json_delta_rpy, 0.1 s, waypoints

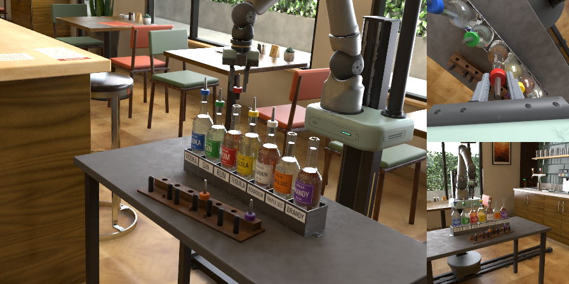R 480 -65 344, 0 0 -100, -79 61 0, 29. Base. Camera 1641 1233 749, -60 -73 -32, -78 62 6

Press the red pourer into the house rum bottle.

{"arm": {"position": {"x": 0.2, "y": -0.3, "z": -12.8}, "rotation": {"roll": 0.3, "pitch": 0.1, "yaw": 0.5}, "grip": 0.00}, "base": {"forward": 0.0, "left": -0.5, "turn_left": 0.0}}
